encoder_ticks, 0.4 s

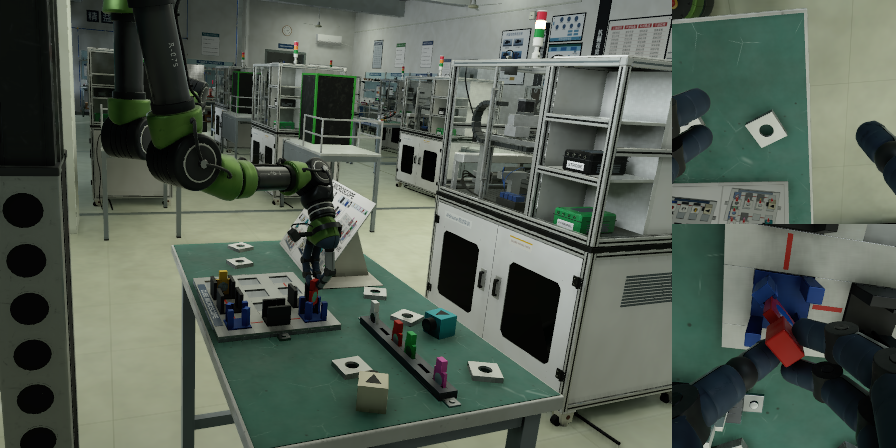R joints -28 6 81 -36 -97 -77, 456 -88 93, -4 4 -100, -23 97 5, 2, tips 0 -10 146, 12 13 147, -12 5 145. L joints 56 -8 123 -15 -78 -158, 267 551 258, 0 0 -100, 17 99 0, 84, tips 0 52 146, 12 -50 147, -12 -50 147. Torso joints 816. Base. Camera 16 -1213 530, 38 89 -24, 93 -37 7
1734,2112,2966,1640,950,1170,2,0,-10,146,12,13,147,-12,5,145,2688,1955,3446,1873,1166,251,84,0,52,146,12,-50,147,-12,-50,147,816,0,0,2048

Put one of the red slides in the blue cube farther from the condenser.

1731,2119,2903,1639,999,1204,0,0,-6,144,12,6,145,-12,5,145,2688,1955,3446,1873,1166,251,85,0,52,145,12,-50,147,-12,-50,147,816,0,0,2048
